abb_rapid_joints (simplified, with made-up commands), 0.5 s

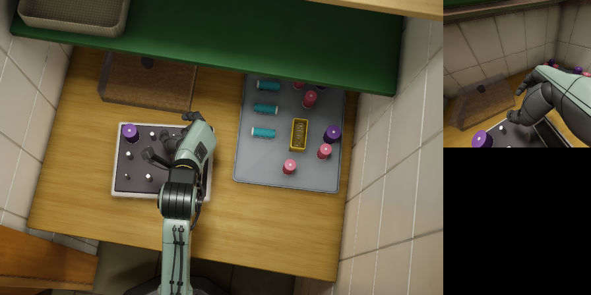R joints -31 -1 127 -2 -74 60, 520 304 1011, 14 66 -74, 97 -25 -4, 27, tips 20 24 149, 20 88 150, 8 52 89, -13 48 79. Torso joints 692. Base. Camera 261 -8 2273, 21 15 -97, 57 -82 0
MoveAbsJ [-30.7,-0.7,127.1,-1.8,-74.1,60.4], v10, fine, tool0;
g_MoveTo 27.0;
Set_thumb [19.6,24.0,148.8];
Set_index [19.6,88.2,150.4];
Set_middle [8.2,52.1,89.1];
Set_ring [-13.5,48.2,79.4];
Set_torso [692.2];
Set_base [0.0,0.0,0.0];

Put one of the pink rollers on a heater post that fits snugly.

MoveAbsJ [-18.0,3.1,119.8,1.6,-69.4,56.4], v300, fine, tool0;
g_MoveTo 26.8;
Set_thumb [19.4,24.2,148.8];
Set_index [19.6,87.9,150.5];
Set_middle [8.1,52.3,89.2];
Set_ring [-13.5,48.2,79.3];
